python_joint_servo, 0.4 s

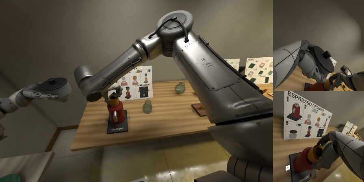R joints 113 26 -98 112 89 -94 154, 564 35 220, 0 0 -100, 65 -76 0, 68, tips 12 9 134, 26 92 135, 7 93 135, -11 43 70. L joints 7 88 -20 127 32 5 133, 563 281 338, 15 -98 -15, -99 -15 0, 98, tips 9 6 133, 25 -109 135, 7 -107 135, -11 -107 132. Torso joints 659. Base. Head -13 39. Camera 139 -14 609, 75 -17 -63, -22 -98 0
right.servo_j([1.966, 0.447, -1.705, 1.955, 1.553, -1.646, 2.695])
right.gripper.move(0.068)
right.move_thumb(0.012, 0.009, 0.134)
right.move_index(0.026, 0.092, 0.135)
right.move_middle(0.007, 0.093, 0.135)
right.move_ring(-0.011, 0.043, 0.070)
left.servo_j([0.122, 1.541, -0.357, 2.211, 0.555, 0.089, 2.315])
left.gripper.move(0.098)
left.move_thumb(0.009, 0.006, 0.133)
left.move_index(0.025, -0.109, 0.135)
left.move_middle(0.007, -0.107, 0.135)
left.move_ring(-0.011, -0.107, 0.132)
torso.move(0.659)
base.move(0.000, 0.000, 0.000)
head.move(-0.220, 0.682)

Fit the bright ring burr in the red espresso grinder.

right.servo_j([1.911, 0.660, -1.772, 2.199, 1.069, -1.302, 2.111])
right.gripper.move(0.071)
right.move_thumb(0.012, 0.007, 0.134)
right.move_index(0.026, 0.095, 0.135)
right.move_middle(0.007, 0.095, 0.135)
left.servo_j([0.123, 1.544, -0.357, 2.211, 0.556, 0.090, 2.316])
left.gripper.move(0.083)
left.move_thumb(0.006, -0.038, 0.133)
left.move_index(0.024, -0.089, 0.138)
left.move_middle(0.006, -0.088, 0.134)
left.move_ring(-0.010, -0.101, 0.133)
torso.move(0.658)
